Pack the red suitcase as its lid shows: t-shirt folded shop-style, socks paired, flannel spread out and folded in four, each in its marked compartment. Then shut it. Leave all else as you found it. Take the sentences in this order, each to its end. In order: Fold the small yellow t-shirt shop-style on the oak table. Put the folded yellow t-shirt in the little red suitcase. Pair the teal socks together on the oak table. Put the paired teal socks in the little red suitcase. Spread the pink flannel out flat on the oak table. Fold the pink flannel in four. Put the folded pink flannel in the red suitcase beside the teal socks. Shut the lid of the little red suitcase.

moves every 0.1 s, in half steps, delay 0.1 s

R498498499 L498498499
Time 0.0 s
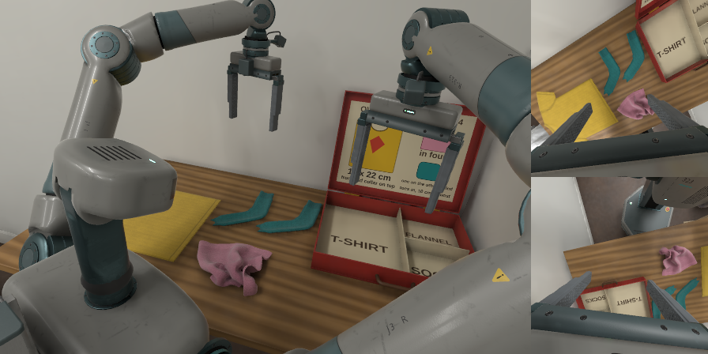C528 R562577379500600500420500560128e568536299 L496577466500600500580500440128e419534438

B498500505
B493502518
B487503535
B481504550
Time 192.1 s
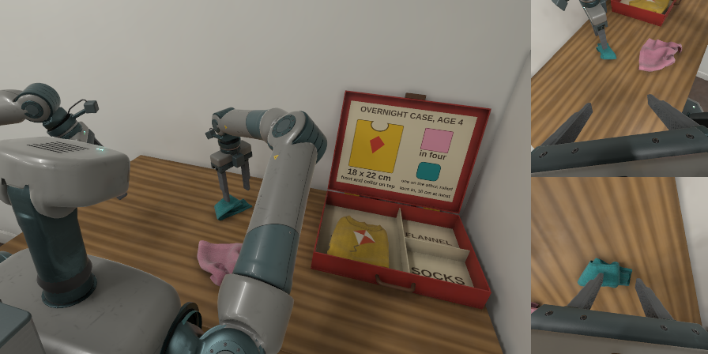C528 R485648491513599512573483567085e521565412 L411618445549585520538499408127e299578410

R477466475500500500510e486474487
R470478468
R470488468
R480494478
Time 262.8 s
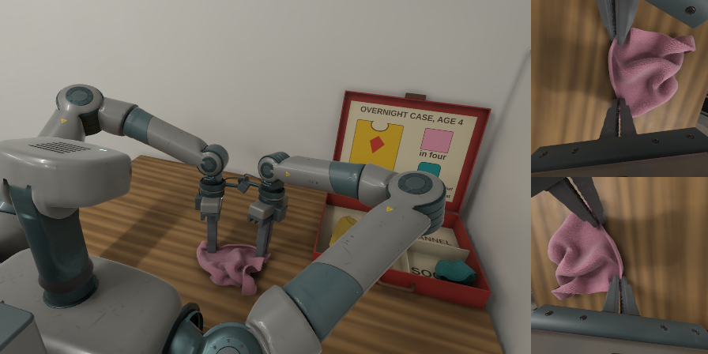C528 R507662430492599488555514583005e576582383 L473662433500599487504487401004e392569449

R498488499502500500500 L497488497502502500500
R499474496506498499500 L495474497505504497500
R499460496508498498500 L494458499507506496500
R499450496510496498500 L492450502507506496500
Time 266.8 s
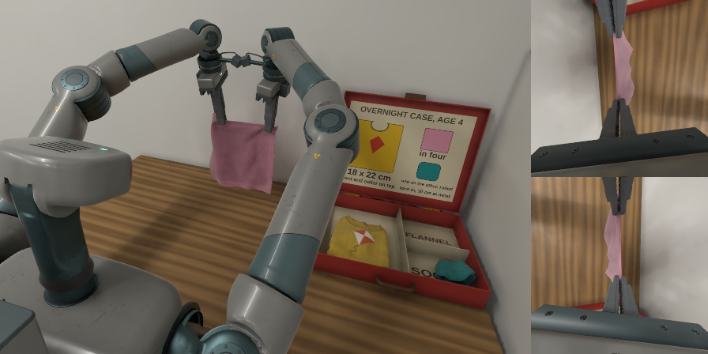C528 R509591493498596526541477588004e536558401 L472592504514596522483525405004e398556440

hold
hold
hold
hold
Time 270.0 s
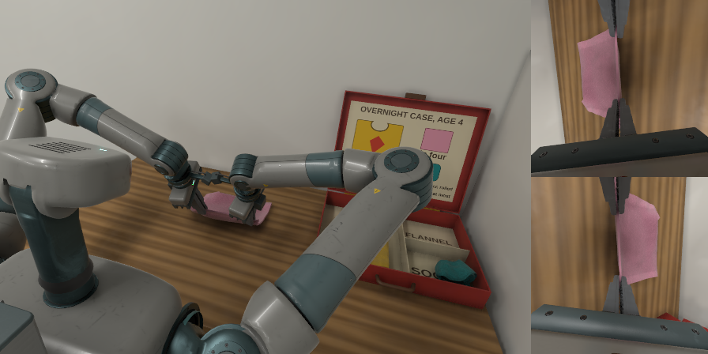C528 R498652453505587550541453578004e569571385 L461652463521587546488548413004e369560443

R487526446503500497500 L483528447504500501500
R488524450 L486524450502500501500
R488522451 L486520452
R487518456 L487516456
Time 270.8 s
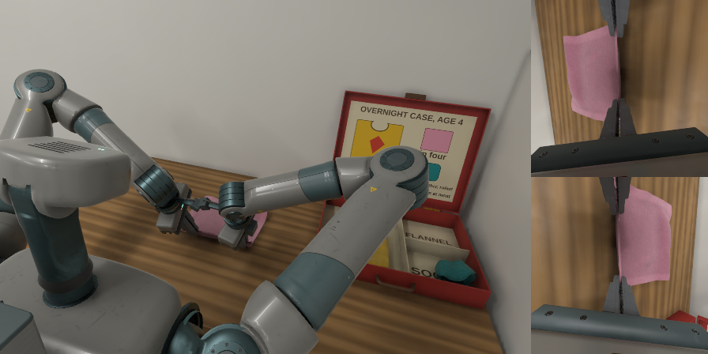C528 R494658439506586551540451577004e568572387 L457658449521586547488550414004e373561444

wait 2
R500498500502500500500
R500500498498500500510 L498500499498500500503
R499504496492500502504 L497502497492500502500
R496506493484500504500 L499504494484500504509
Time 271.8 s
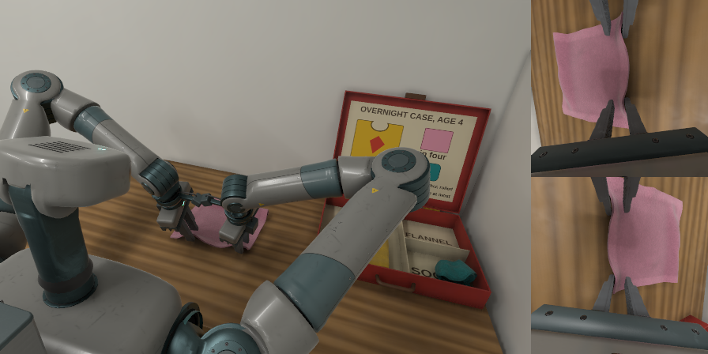C528 R493660438503592540541463583026e568572387 L456660448518592536486538409025e371561444

R491494482467496510500 L497494480467504508500
R492482483469496510504 L496484483469502508504
R495466489473498507500e498496499 L497466486473502507500
R497450495477498506500e495486495 L499450494477502506500
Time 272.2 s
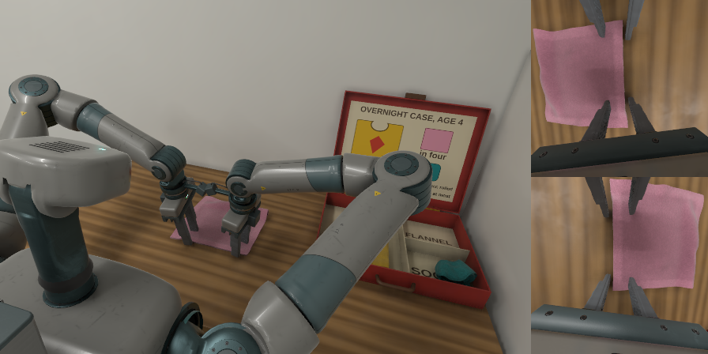C528 R492659435496598519541484590042e570574386 L456659444513598514482516403041e367565446

R498438499481498505500 L500438500481502505500
R502438508484498504500 L498438509485502506500
R508446517488496501500 L497446519491502506500e501492496
R515454529492494500500 L494454532493504506500e501494498
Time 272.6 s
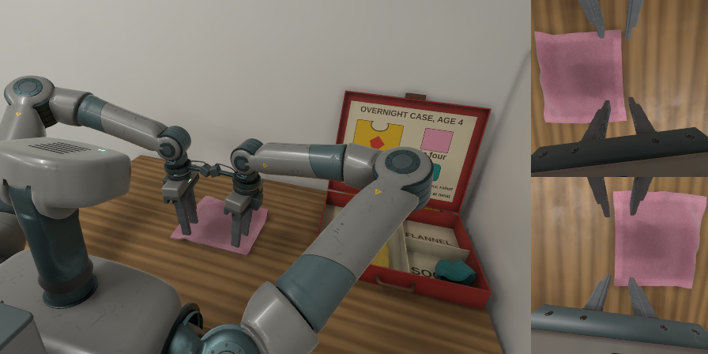C528 R492650435493599508540495591042e568571385 L456650445510599504481505402041e366565446

R520454538493492498500 L493454545495504505500
R524458546495492497500 L493458553495504505497
R524464554495494497500 L494464561497504505497
R525474560495494497497 L496474567497504505500
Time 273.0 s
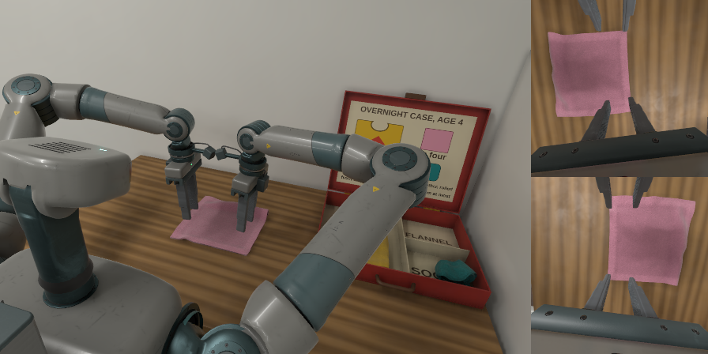C528 R496641442494600503536500593042e566570388 L455641453506600499478500402038e366564446

R527486568493494498500 L498486575497504505500e524516513
R528494571493494496500 L499494579498502507500
R528498573495492495500e465514542 L502498582498502507500
R529498575495492497500e461514543 L504498582498502507500
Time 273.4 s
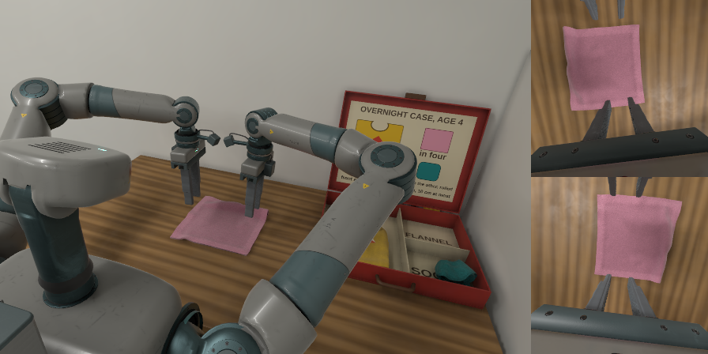C528 R500639453495600498533503594039e563572392 L454639465503600496476497403038e369566447

R527498576495492497500 L505500581497504505500
R524500574495494497500 L507498581497504505500
R523500570497494497500 L508500576497504505500
R520498565497496497500 L507498570e552522512
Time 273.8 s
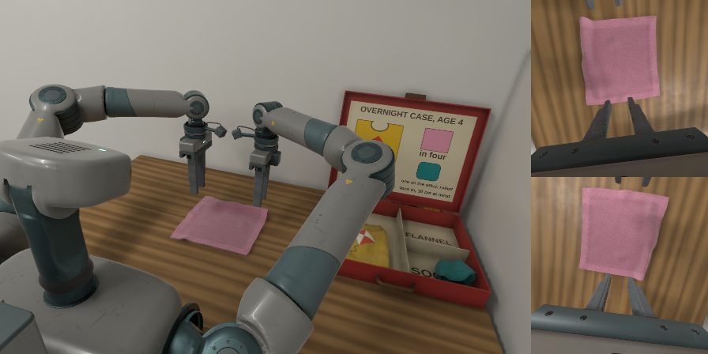C528 R505639468497600494528507596039e554576402 L456639481499600493474493404038e379572451

R516498556 L508498560e548518509
R512496540 L507496544e536512505
R508498523 L504498524
hold
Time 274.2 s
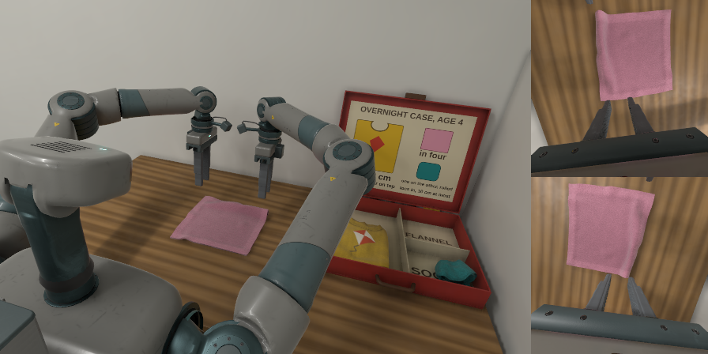C528 R508639477498600492527508596039e548577406 L457639491498600492474492404038e385574452

hold
hold
hold
hold
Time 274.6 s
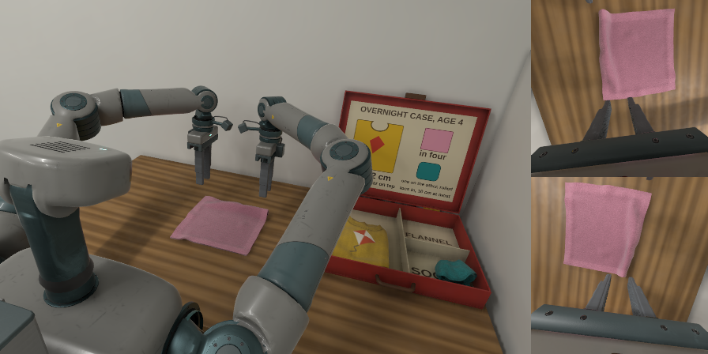C528 R509639478498600493527508596039e548577407 L457639492498600493474493404038e385574452

R494506501506504499500
R489514507512508497503
R484522510515510494500
R481526513515510494500
R479532513515510494500
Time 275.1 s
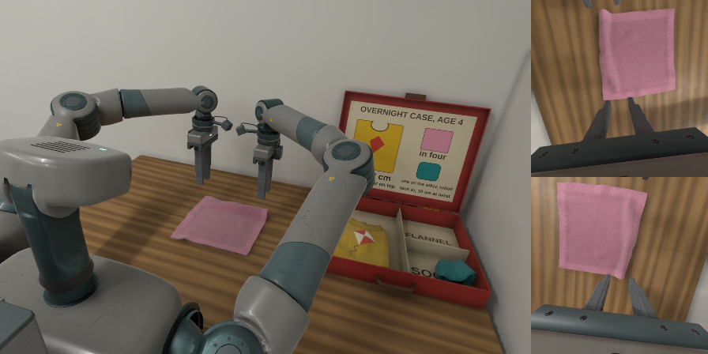C528 R507642479500600499531501595042e549577406 L457639492498600493474493404038e385574452

R481536513516510496504
R484540510516510496500
R489540507516510496500
R493540504513508495500
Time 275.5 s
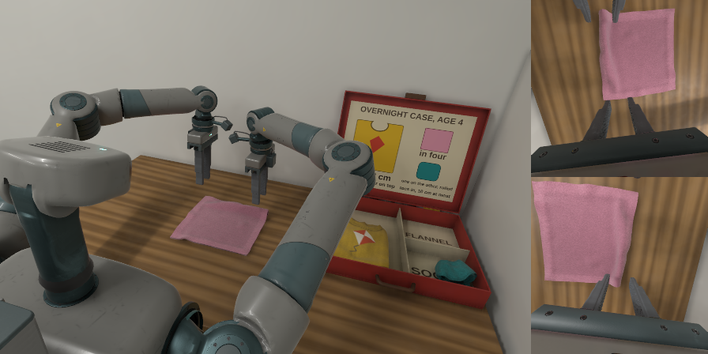C528 R504648482503600508537491592046e550579406 L457639492498600493474493404038e385574452

R496540501
R498540499504502499500
R500538498e501516506
R500534498
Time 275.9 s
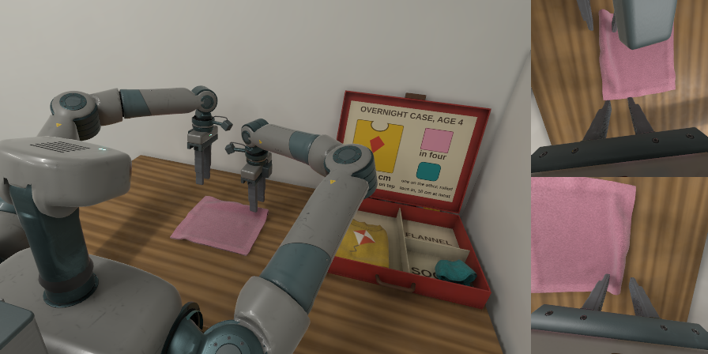C528 R503655482506599512539486591046e551580406 L457639492498600493474493404038e385574452

R499526496500500500493
R499516494502500500500
R498508492504500499488
R498500490506500499500
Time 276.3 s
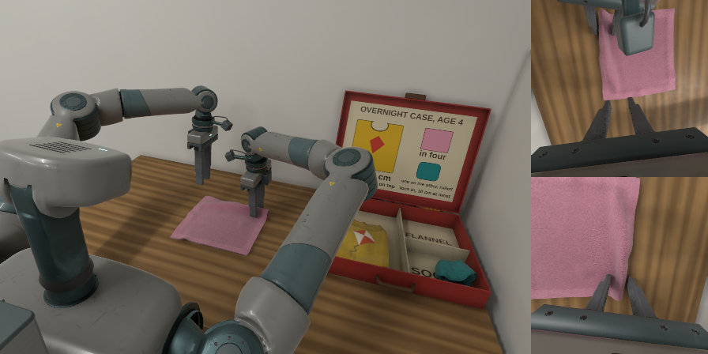C528 R503660482505599513540486591039e551582407 L457639492498600493474493404038e385574452

R495498489506500499490
R495498487505500497490
R495498489505500497494
R495498489
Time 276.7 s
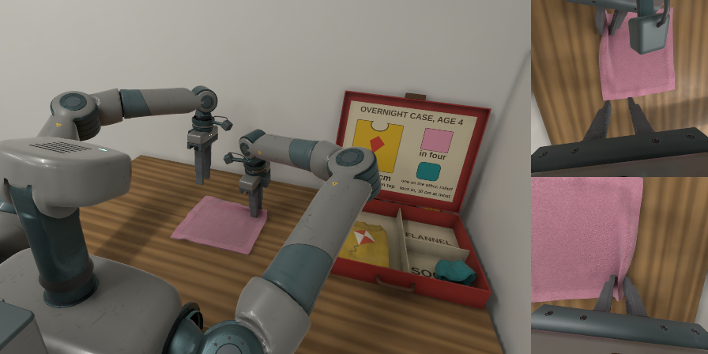C528 R503660481507598516539483590022e552581405 L457639492498600493474493404038e385574452

R495500489506500499492
R495500489506500499492
R495500489506500499500
R496500491
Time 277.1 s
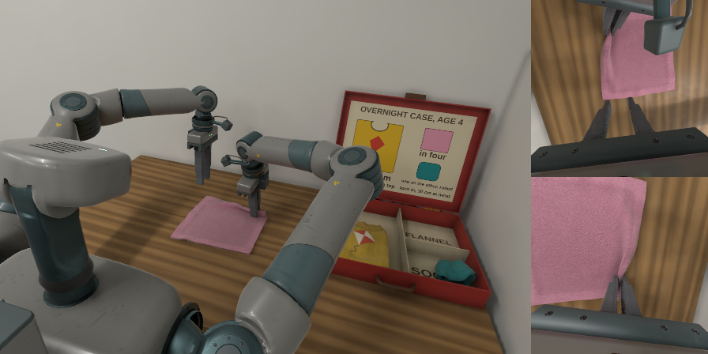C528 R502660479508598520539479590008e554579404 L457639492498600493474493404038e385574452

hold
hold
hold
R499490494503500497500
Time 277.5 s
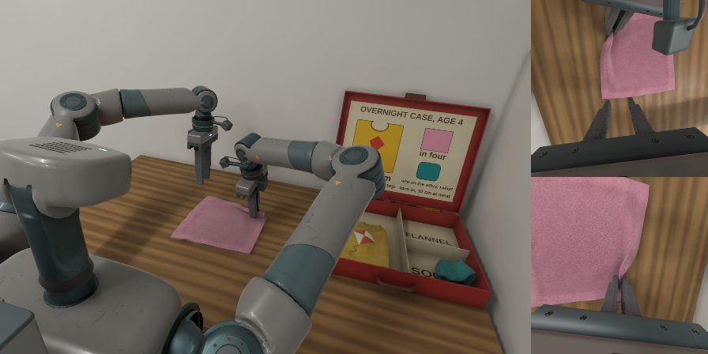C528 R501661478508597521539478589008e554579404 L457639492498600493474493404038e385574452

R498484492509500496500
R498476490513500495500
R498474490515500494500
R498472490515500492500
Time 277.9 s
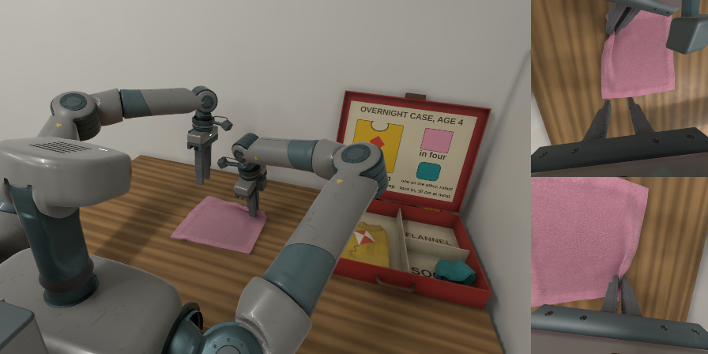C528 R501658477511596526538472588008e554577402 L457639492498600493474493404038e385574452

R496474491515500492500
R495476489515500492500
R495474489517500494500
R495474487519500493500
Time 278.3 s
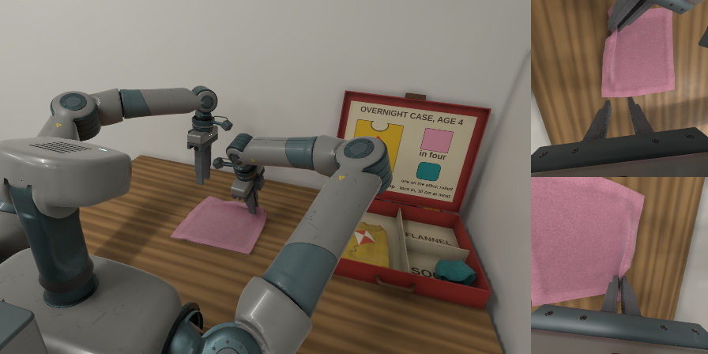C528 R501654476515593534537463585008e554573400 L457639492498600493474493404038e385574452

R493472487519500493500
R493472487518500491500e493474489
R495474489518500491500e491474490
R496482491
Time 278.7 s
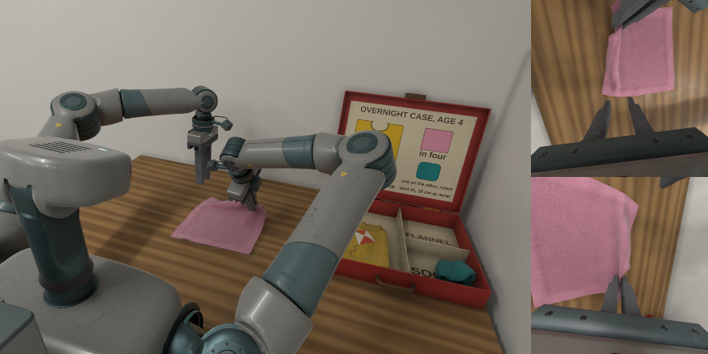C528 R500649474519587546535450579008e554567396 L457639492498600493474493404038e385574452

hold
hold
hold
hold
hold
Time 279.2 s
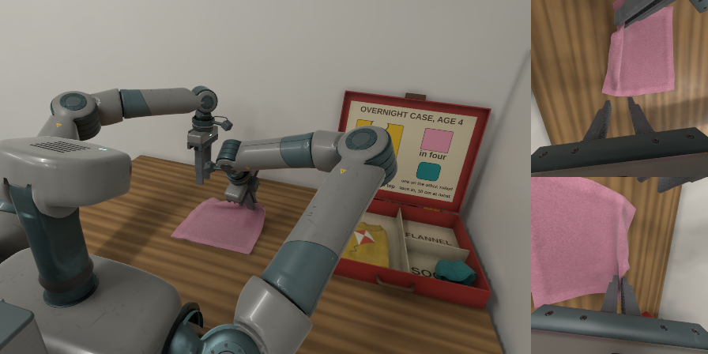C528 R499648473520585548534448578008e554566396 L457639492498600493474493404038e385574452

R503508505
R505520511
R506530517
R506530517502500500510
R505520513
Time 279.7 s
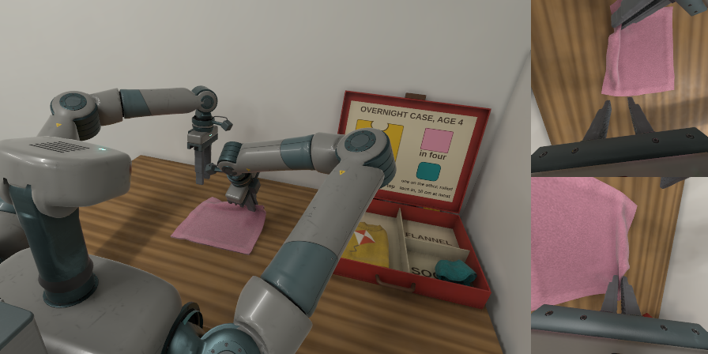C528 R500652475521585548534448578008e554569398 L457639492498600493474493404038e385574452

R505504511502500500517
R505494511
R505490511500500500512
R505490511496500501500
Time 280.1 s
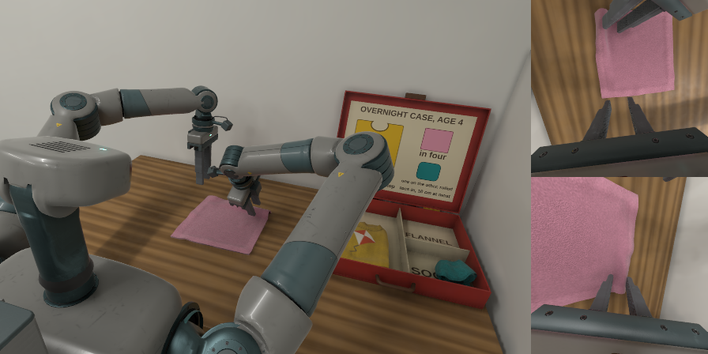C528 R501653478521585549534447578041e554570398 L457639492498600493474493404038e385574452

R505488511493500504500
R506486509483498506500
R505480503477496508500
R504476501471494509500
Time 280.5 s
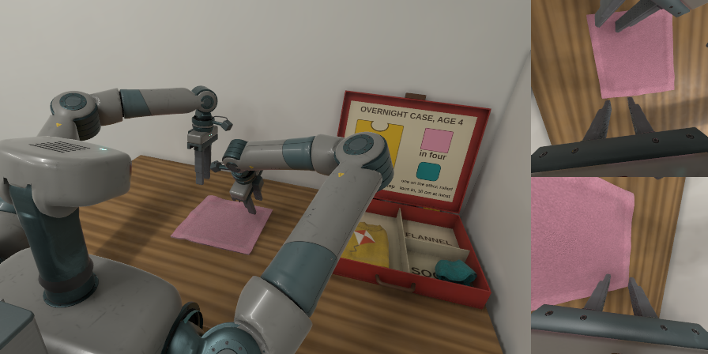C528 R502652480519587545535451580042e554570399 L457639492498600493474493404038e385574452

R504474499470492512497
R506472501470492512500
R509474502470492512500
R509478504469492510500
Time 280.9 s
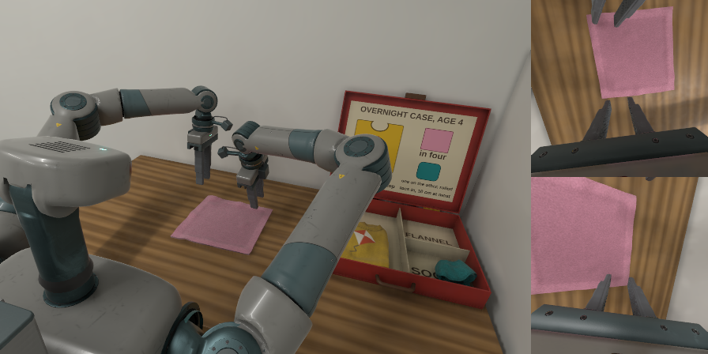C528 R503648480512595529534469589039e554572400 L457639492498600493474493404038e385574452

R510484508469492510500
R513486511469492510500
R514488515471494509497
R516492517472494511500
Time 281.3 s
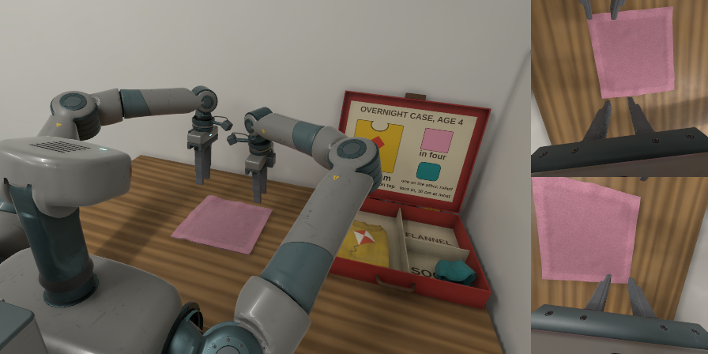C528 R505644481504599511531488594039e551575404 L457639492498600493474493404038e385574452

R512494516474494511500
R508498508481494507500
hold
hold
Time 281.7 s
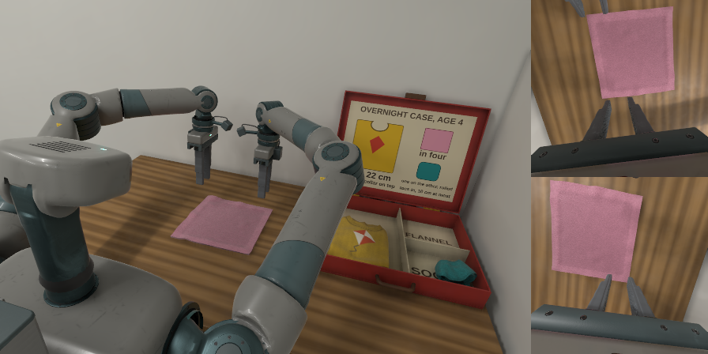C528 R508644485498600494527507596036e544581411 L457639492498600493474493404038e385574452

hold
hold
R503504503 L503506505
R505510505 L507512513
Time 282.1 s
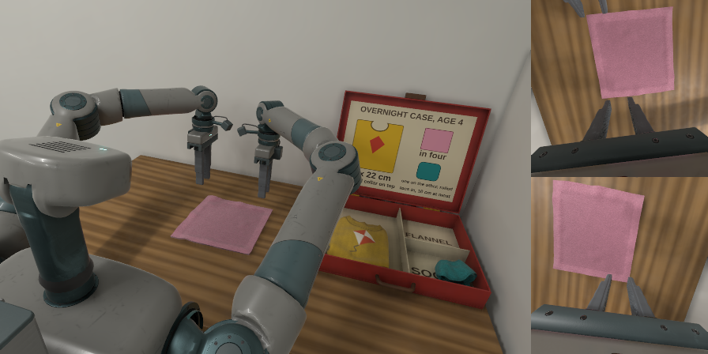C528 R508644484498600493527507596036e544581411 L457639492498600493474493404038e386574452

R506516509 L513520519
R508520508 L516522523502500500497
R509522510 L516528523
R508526508 L516530523
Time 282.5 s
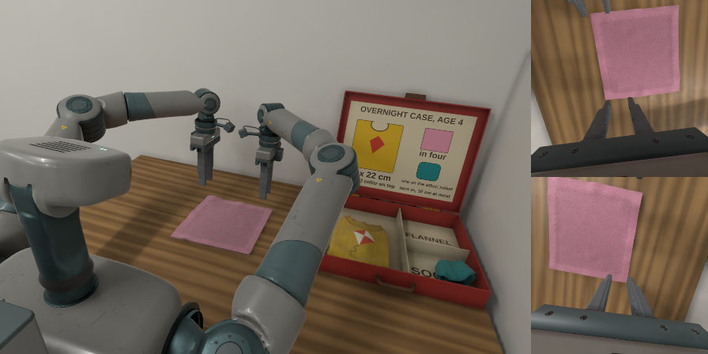C528 R509646486498600493527507596036e543582412 L459642495498600493474493404035e388577453

R508528508502500500500e494516510 L513534521
R506528507 L513536519
R503528505 L510538516502500500500
R502528501 L507538511e520522507
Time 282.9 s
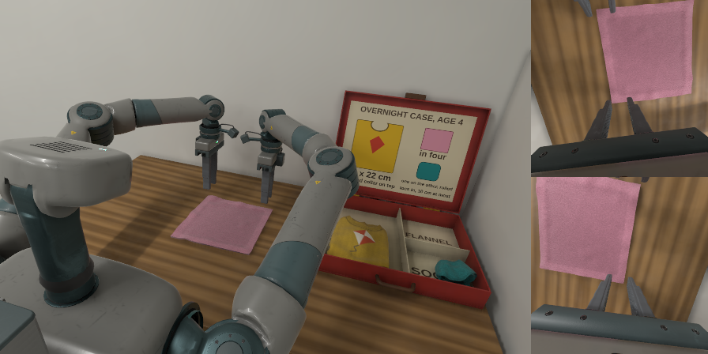C528 R510651488498600494527506596036e543585412 L462648499498600493474493404035e393582454

R502530500 L504540507
R500530498 L500538502
R500528498 L500538500
R500526498 L500536498
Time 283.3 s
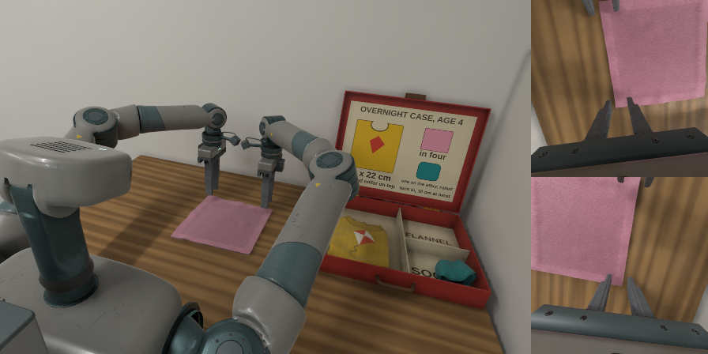C528 R511657488498600494527506596036e544587413 L463655501498600494474494404035e394585455

R500522498 L500532498
R499518496 L499526496
R499510496 L500516498
R497504497500500500496 L500506498500500500496
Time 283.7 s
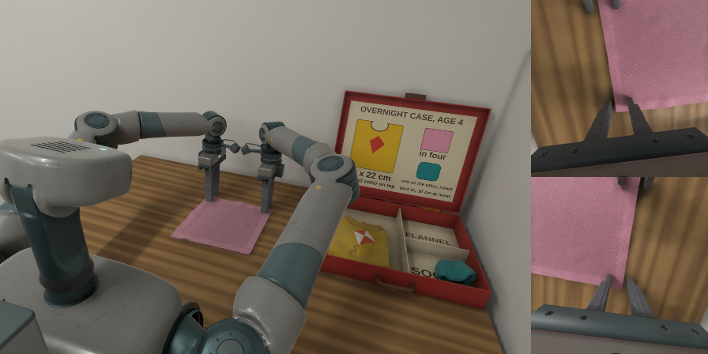C528 R511661488498600494527506596036e545589413 L463661501498600494474494404035e394588457

L499502496
R497500497500500500495 L499502494500500500496
R499500494498500500500 L499502494498500500500
R498500492498500500493 L498502492498500500493
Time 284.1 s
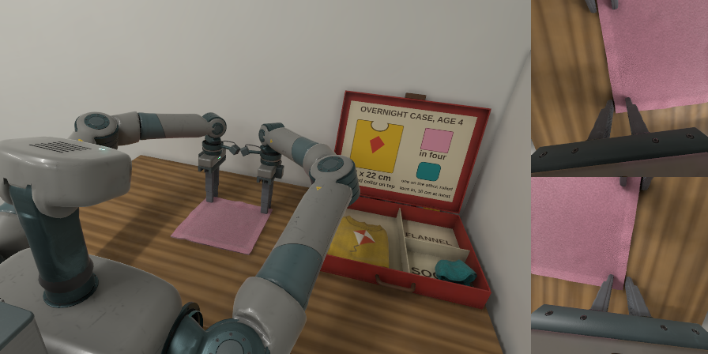C528 R511662488498600494527506596028e545590413 L463662501498600494474494404028e393588457

R498500492 L498502492
R498500492498500500497 L498502492498500500496
R498500492 L496502493
R498500492496500501494 L496502493496500501495
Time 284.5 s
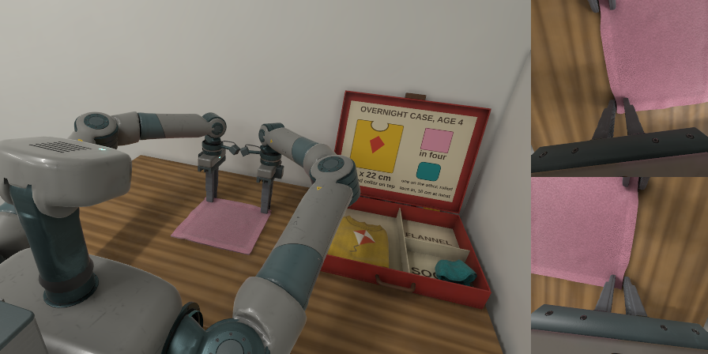C528 R510662487498600493527507596020e545590413 L463662500498600493474493404019e393589457

R498500492 L498502490
R498502492496500501497 L498502492496500501497
R496500493496500501500 L498502490494500501500
R496500493494500501494 L498502490494500501494
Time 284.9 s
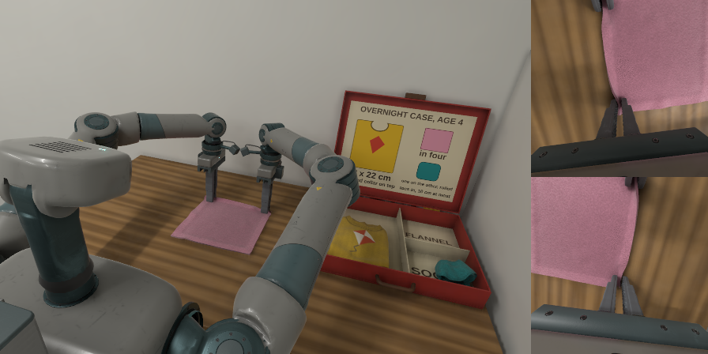C528 R510662486497600491527510596012e545590414 L462662499498600491474490404011e394589457

R498500490490500502494 L498502490491500504494
R498502490488500503500 L498502490489500505500
R498500492490500502500 L498502490
L498502492494500501500
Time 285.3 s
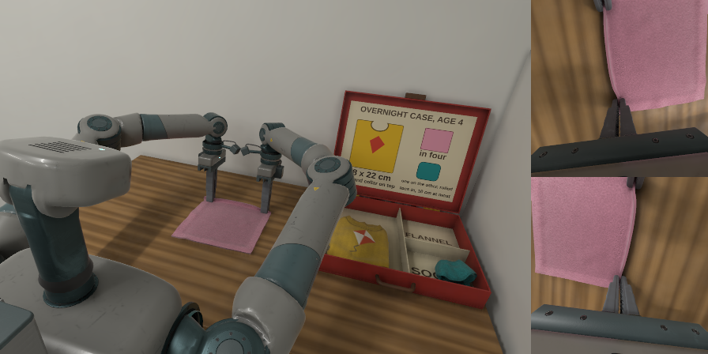C528 R510662485496599486526514595005e543591415 L462662498496599486474486404004e396590457

hold
hold
hold
R498486492506500499500 L498486492506500499500e493486498
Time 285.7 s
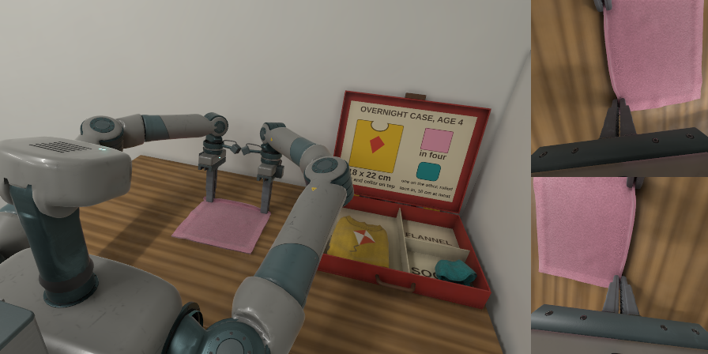C528 R510662485495599484526517595005e542592415 L462662497496599484474483405004e396591457

R497470486512500497500 L495472487512500497500e478468495
R495456479516500496500 L493458479516500496500
R492450475517500496500 L492452475516500496500
R491454471516500496500 L491452471516500496500
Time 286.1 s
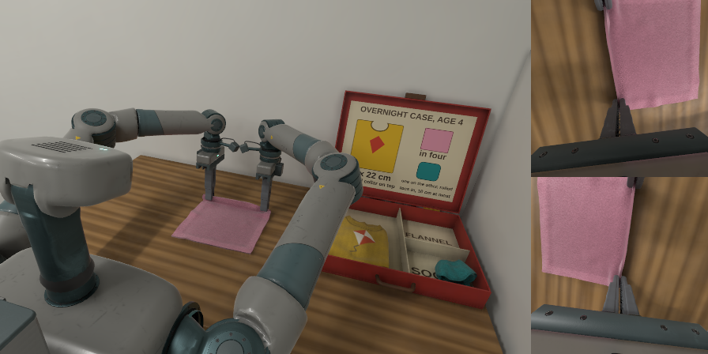C528 R509656482498600492527509596004e547586411 L461656495497600492474491404003e390584455

R490456469516500496500 L490456469517500494500
R489458466516500496500 L488458466517500494500
R489460462517500496500e526458463 L487460462517500494500e454456482
R486462458517500496500 L486462458516500496500
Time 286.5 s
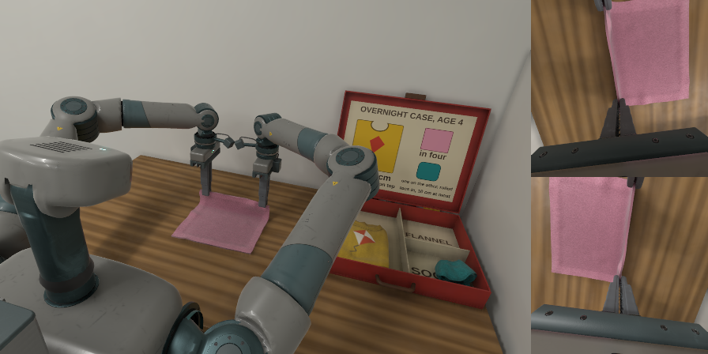C528 R507650477500600500527500596004e552581406 L460650490500600501474501403003e383578454

R485466454516500496500 L485468454516500496500
R486472452516500496500 L484472452516500496500
R484476450516500496500 L484476450516500496500
R485480448516500496500 L483478449516500496500
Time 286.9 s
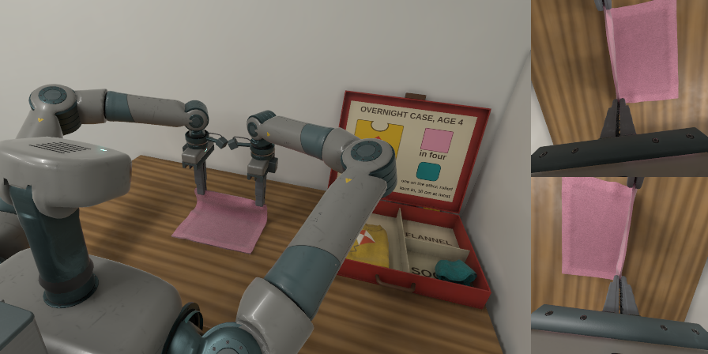C528 R505644469503599512526487596004e558572396 L457644482503599512474513404003e373569449

R483482447516500496500 L485482446516500496500e466468478
R485488446516500496500 L483488449516500496500e466470478
R483492447516500496500 L483494447515500494500e470472479
R485500448516500496500 L483498449515500494500
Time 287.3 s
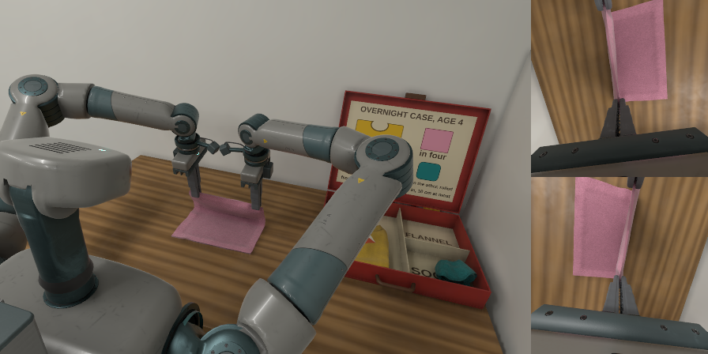C528 R502642460506597522526477594004e562567389 L454642473506597522475523406003e367563445

R484504450517500496500 L483502449516502496500
R484508450517500496500 L484508450516500496500
R484512452516500496500 L484512452517500496500
R485516454516500496500e501486487 L485518456517500496500
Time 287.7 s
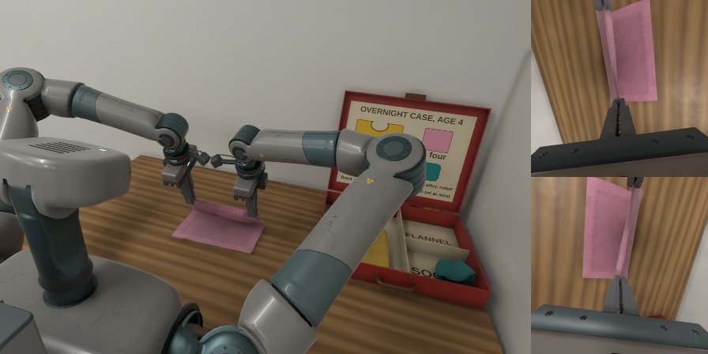C528 R499643451508594532525467591004e564565385 L451643464509594532475533409003e363559441

R486522458516500496500 L486520458516500496500
R489524462515500494500 L489526462516500496500
R489528464516500496500 L489528464516500496500
R490532469516500496500 L490532469516500496500
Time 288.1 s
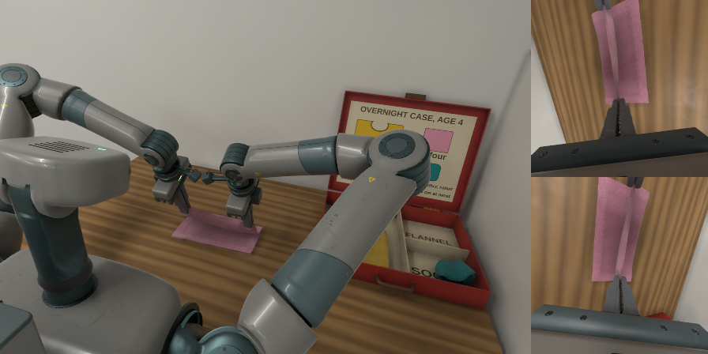C528 R497647445511591540524458588004e564563384 L449647458511591540476542412003e363557440

R491534471516500496500 L491534473515500494500
R492536477517500496500 L492536477517500494500e522506507
R494536483515500494500 L493536481516500496500e527508510
R497526488511500495500 L495526487512500497500e524506506
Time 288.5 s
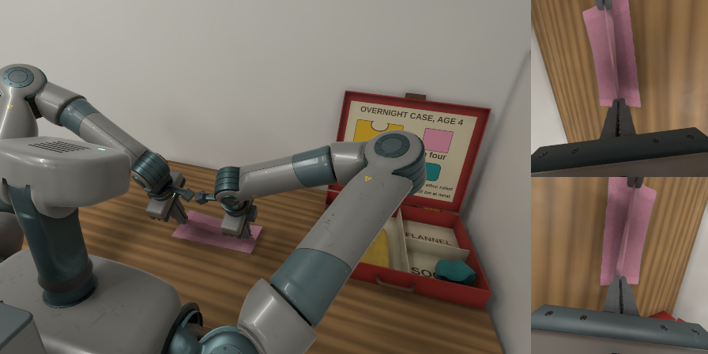C528 R496654441513585550523448582004e563564386 L448654454514585550478552418003e366558441

Le512506505
L500502498
hold
hold
hold
